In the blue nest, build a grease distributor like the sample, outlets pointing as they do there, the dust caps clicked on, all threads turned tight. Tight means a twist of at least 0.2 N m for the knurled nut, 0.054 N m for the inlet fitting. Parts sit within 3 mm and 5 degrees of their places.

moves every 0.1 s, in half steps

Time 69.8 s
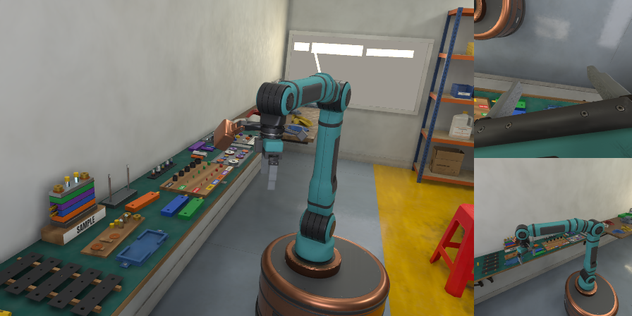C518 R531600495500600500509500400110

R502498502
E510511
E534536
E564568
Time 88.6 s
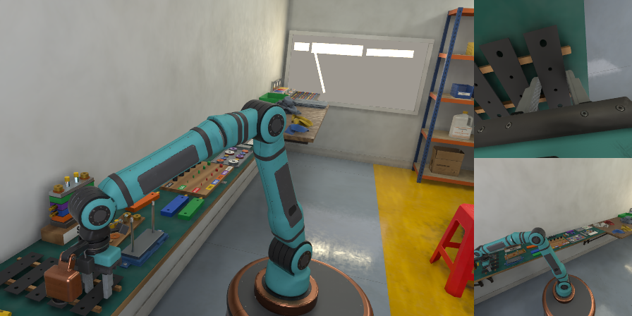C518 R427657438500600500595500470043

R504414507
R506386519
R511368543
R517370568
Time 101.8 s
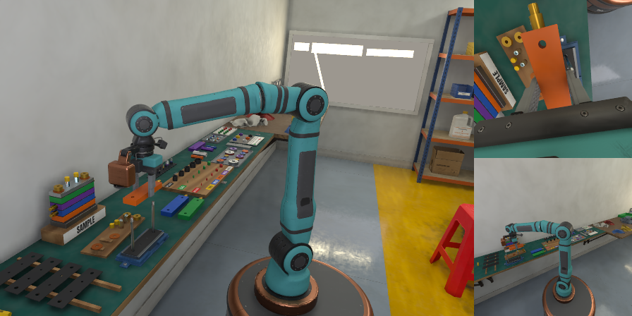C518 R438623508500600501595501469044

R531490389
R523500421
R514508452
R507508477
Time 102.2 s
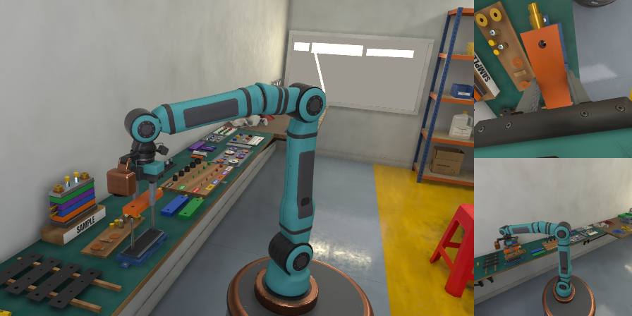C518 R442624495500600500595500470044

R502504493500500500500
hold
hold
R503496501
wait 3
R501498504
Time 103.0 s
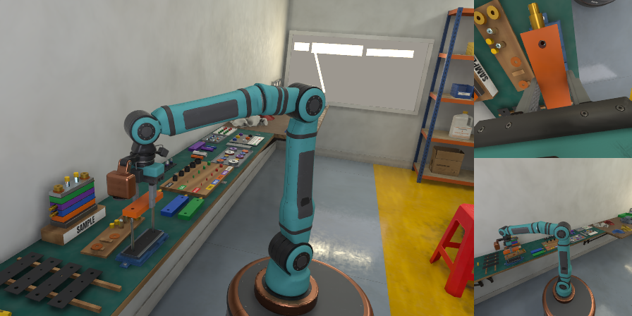C518 R442625494500600500595500470044

hold
hold
hold
R500500500
R497506497
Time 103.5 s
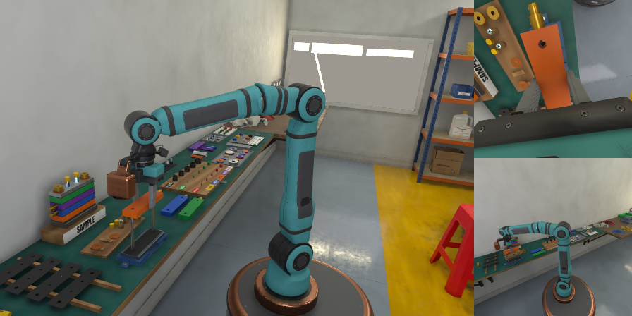C518 R442625495500600500595500470044

R497514497
R497520499
R501524502
R503526503
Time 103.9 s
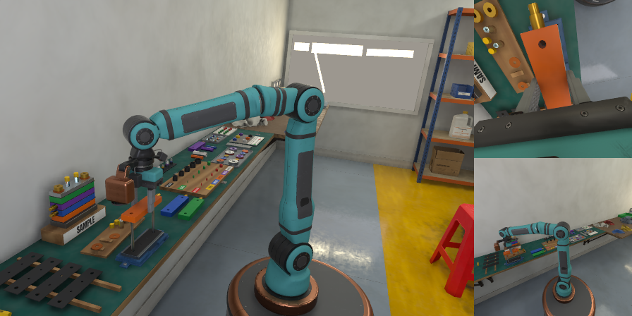C518 R441629494500600500595500470044

R503518501
R503508501
hold
hold
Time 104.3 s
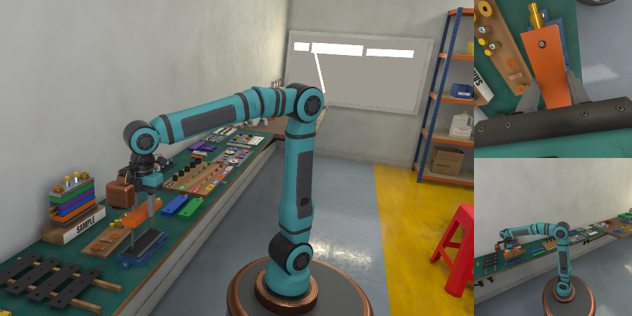C518 R441632494500600500595500470044

hold
R501528502
R501562502
R501596502
R503604501
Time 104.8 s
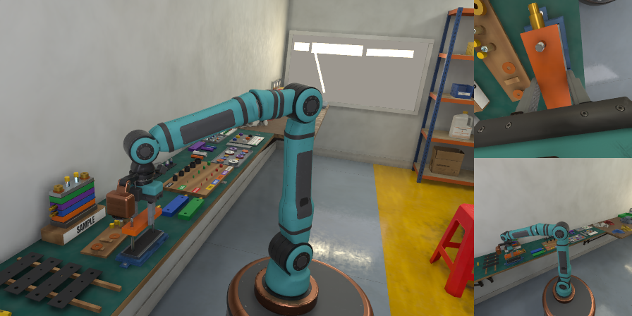C518 R441641494500600500595500470044

R503588501
R503560501
R503528501
hold
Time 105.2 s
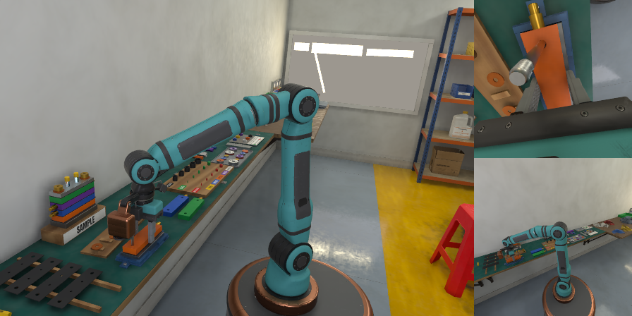C518 R441654494500600500595500470044

hold
hold
R501500502500500500512
hold
hold
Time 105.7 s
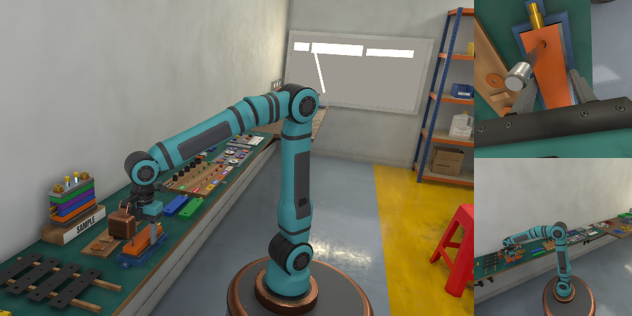C518 R441654494500600500595500470056

hold
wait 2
R503478501
R501456496
R496438468
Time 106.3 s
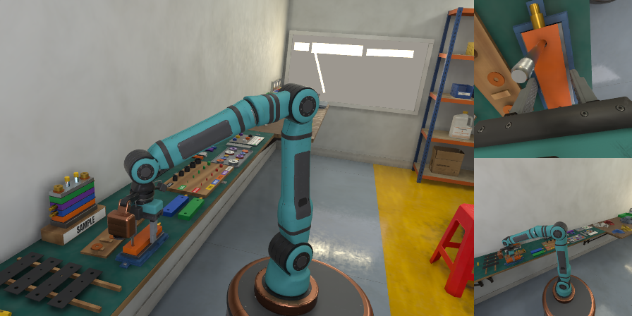C518 R441652494500600500595500470056

R485436431
R469452392
R451470371
R438486360
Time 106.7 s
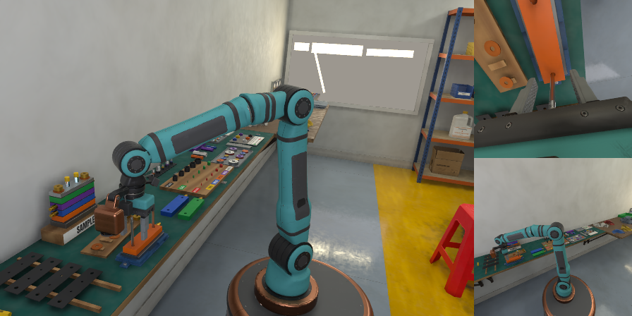C518 R436643478500600500595500470056

R427494361
R418500366
R413506374
R416514392
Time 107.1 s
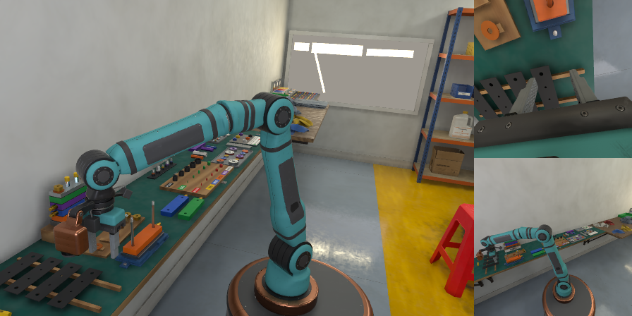C518 R422643454500600501595500470056

R425522414
R448528449
R473532475
R492524494
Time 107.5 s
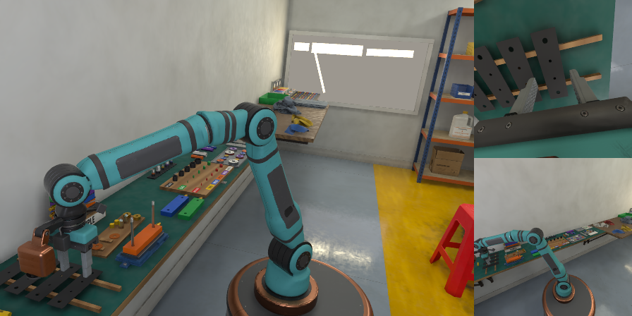C518 R412648442501600501595500470056

hold
hold
hold
R503508503
